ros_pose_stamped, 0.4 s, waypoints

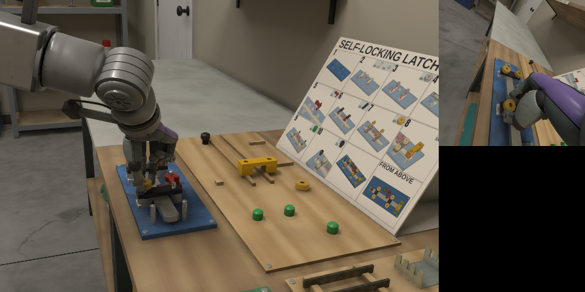R 357 501 49, -1 -1 -100, -58 82 0, 19, tips 14 29 122, 24 63 123, 6 64 123, -8 28 64, -17 31 56. Base. Camera 920 86 376, -64 68 -35, 72 69 3
pose: {position: {x: 0.3566, y: 0.5007, z: 0.0493}, orientation: {x: 0.303, y: -0.953, z: 0.003, w: 0.004}}
gripper: {position: 0.0192}
thumb: {thumb_x: 0.0137, thumb_y: 0.0293, thumb_z: 0.1219}
index: {index_x: 0.0237, index_y: 0.0632, index_z: 0.1229}
middle: {middle_x: 0.0061, middle_y: 0.0639, middle_z: 0.1228}
ring: {ring_x: -0.0082, ring_y: 0.0284, ring_z: 0.0638}
little: {little_x: -0.0173, little_y: 0.0313, little_z: 0.0563}
base: {forward: 0.0000, left: 0.0000, turn_left: 0.000}

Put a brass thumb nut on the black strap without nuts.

pose: {position: {x: 0.3563, y: 0.5009, z: 0.0482}, orientation: {x: -0.131, y: -0.991, z: 0.001, w: 0.001}}
gripper: {position: 0.0046}
thumb: {thumb_x: 0.0157, thumb_y: 0.0415, thumb_z: 0.1185}
index: {index_x: 0.0230, index_y: 0.0591, index_z: 0.1221}
middle: {middle_x: 0.0057, middle_y: 0.0589, middle_z: 0.1210}
ring: {ring_x: -0.0085, ring_y: 0.0284, ring_z: 0.0623}
little: {little_x: -0.0167, little_y: 0.0314, little_z: 0.0571}
base: {forward: 0.0001, left: 0.0001, turn_left: 0.000}
